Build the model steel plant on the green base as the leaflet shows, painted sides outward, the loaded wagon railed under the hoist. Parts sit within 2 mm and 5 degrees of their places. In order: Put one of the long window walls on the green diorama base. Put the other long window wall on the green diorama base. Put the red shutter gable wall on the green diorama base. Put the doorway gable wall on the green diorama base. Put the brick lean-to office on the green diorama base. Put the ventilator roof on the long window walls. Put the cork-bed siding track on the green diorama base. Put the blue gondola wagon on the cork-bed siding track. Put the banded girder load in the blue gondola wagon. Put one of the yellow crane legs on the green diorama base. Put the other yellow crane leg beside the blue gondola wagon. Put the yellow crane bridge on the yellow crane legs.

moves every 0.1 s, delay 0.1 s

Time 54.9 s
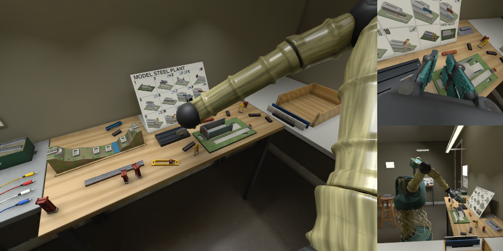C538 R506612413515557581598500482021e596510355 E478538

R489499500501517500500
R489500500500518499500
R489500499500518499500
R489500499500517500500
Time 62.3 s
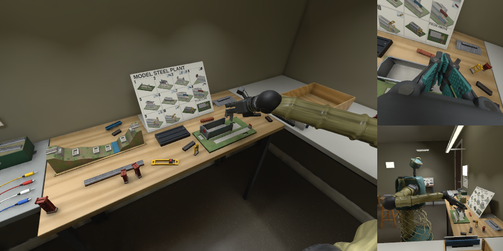C538 R550611431460556573587500549002e666580312 E478538

hold
R499501500498499499500
R499502502495499497500
R498503503494500496500
R498503502495501497500
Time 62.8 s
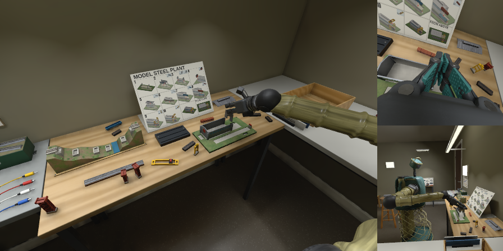C538 R550612431460559570587500550002e666577314 E478538

R498502501496500498500
R499502501497500499500
R499502501498500499500
R499502501498500498500
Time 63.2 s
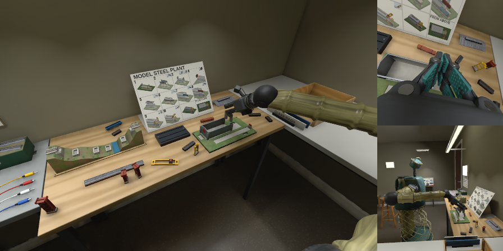C538 R550613432463565566587500549002e664570317 E478538

R499501501
R498501501
R499501500501500501500
R500500499502500501500
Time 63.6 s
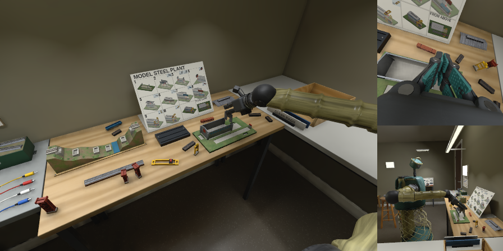C538 R549614433464567565587499549002e663567318 E478538

R500501498503500502500
R500501498503500502500
R500502498503500502500
R500503497504500502500
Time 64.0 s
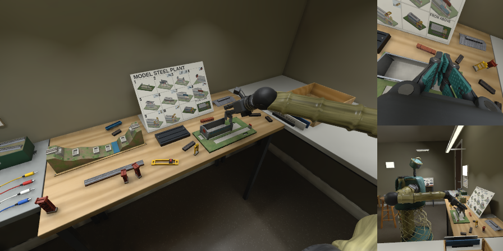C538 R550615432462564567587500549002e664571317 E478538

R501504497504500502500
R499498501498500500500
hold
hold
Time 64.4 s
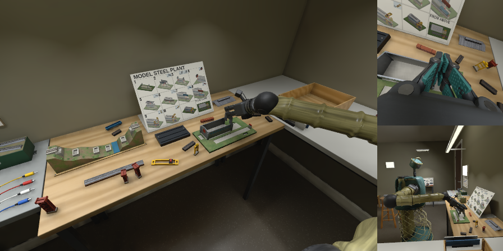C538 R550616432461561569587500549002e665574315 E478538

hold
hold
R500500500500500500500
hold
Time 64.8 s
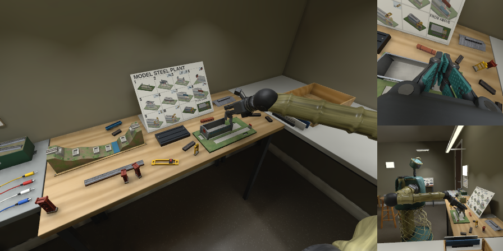C538 R550615432462562568587500549002e665573316 E478538

R499499499
R500500498501500500500
R500502497503500501500
R501503497504500502500
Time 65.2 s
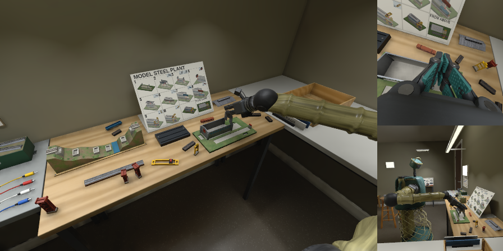C538 R550615432462562569587499549002e665574316 E478538

R501504497504500503500
R501504497503500503500
R500504498502500501500
R500505498
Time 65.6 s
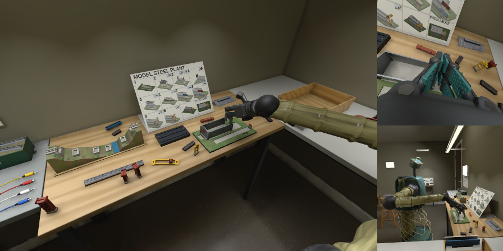C538 R551617431460556572587500549002e667580312 E478538

R499505499
R499506499
R500506499
R500506499
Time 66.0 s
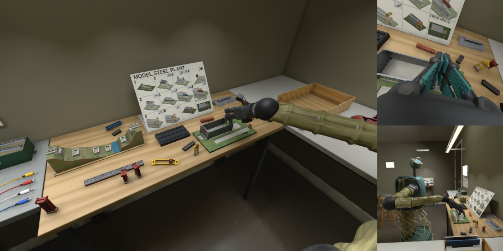C538 R551619430460556573587499549002e667581312 E478538

R500505499
R499505499
R499505499
R500504499
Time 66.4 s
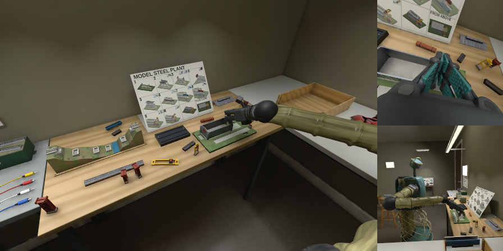C538 R551622430460556573587500549002e667581312 E478538

R500503499
R500503499
R499502499
R499502499
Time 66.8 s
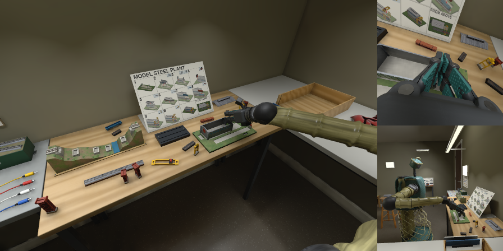C538 R551624430459556573587500549002e667581312 E478538

hold
R500501499
hold
hold
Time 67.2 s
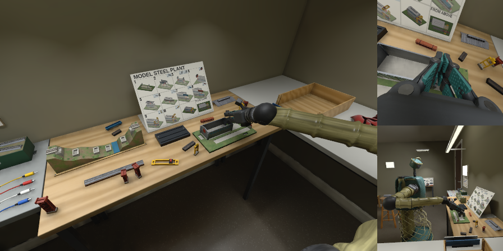C538 R551624430460556573587500549002e666580312 E478538

R500500499500500500540
R500500499500500500540
R499500499499500500540
R499499500499500499528
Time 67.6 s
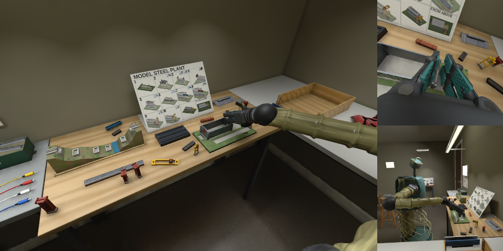C538 R551625430459555573587500549026e667581312 E478538

R499499500500500499500
hold
R500495499
R500486499
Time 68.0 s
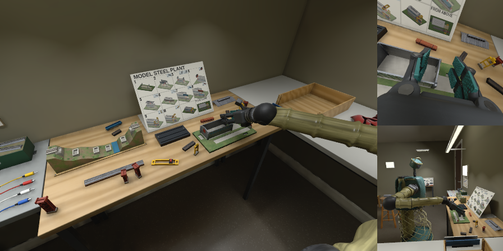C538 R551624430460556572587499549054e666580313 E478538

R494478498498498499500
R485473496495494497500
R475472494492490495500
R465473491491488494500
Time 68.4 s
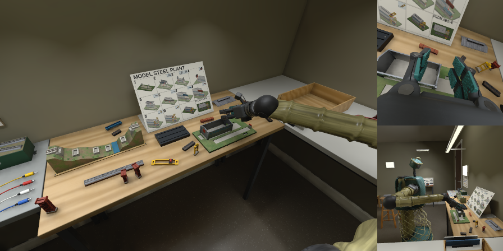C538 R548616429458559569585499553054e665577314 E478538

R457476489491487493500
R453480489491487492500
R452483489491487492500
R452485489491487492500
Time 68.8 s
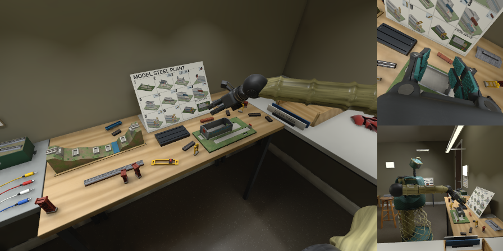C538 R530606425453572551573499568054e654550326 E478538

R452488490492487491500
R451489491493487491500
R450490491493487491500
R450492491494488491500
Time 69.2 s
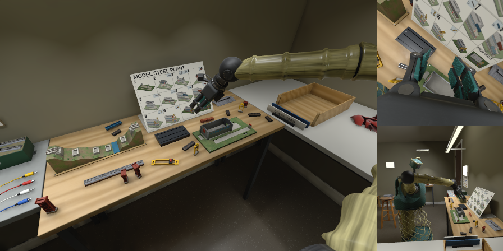C538 R509600420456584533559499581054e635528339 E478538

R450493492495488491500
R449494492495488491500
R449496493495488490500
R450497494496487490500
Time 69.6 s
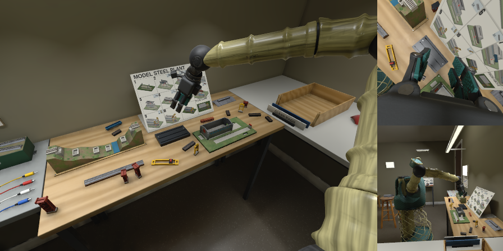C538 R486597416464592517542499591054e610516351 E478538

R450498496496487490500
R450500497497487489500
R450502498498487489500
R451504499498487489500
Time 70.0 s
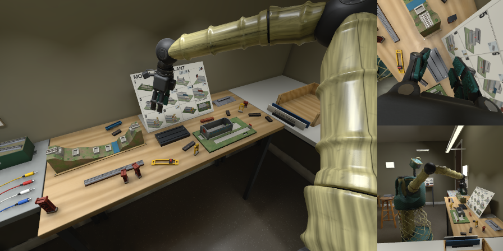C538 R464597414478597505523500597054e582512361 E478538

R453505501498487489500
R456507504499487488500
R459510506500487488500
R462512507501487489500
